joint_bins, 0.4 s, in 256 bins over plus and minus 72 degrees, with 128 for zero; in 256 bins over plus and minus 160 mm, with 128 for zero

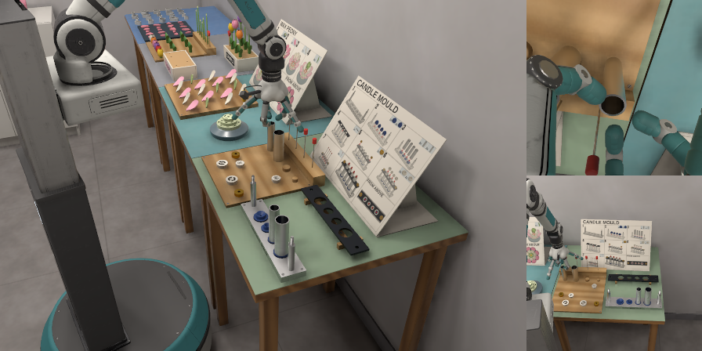R joints 13 43 105 0 32 -48, 565 -117 103, 0 0 -100, 82 57 0, 34, tips 0 -25 133, 112 -37 129, 15 21 133, -15 20 132, -113 -37 129. Torso joints 785. Camera -178 -1219 799, 45 69 -56, 84 -54 0

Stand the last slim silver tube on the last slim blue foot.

128 128 128 128 128 128 56 128 128 128 128 128 128 128 128 128 128 128 128 128 128 128 128
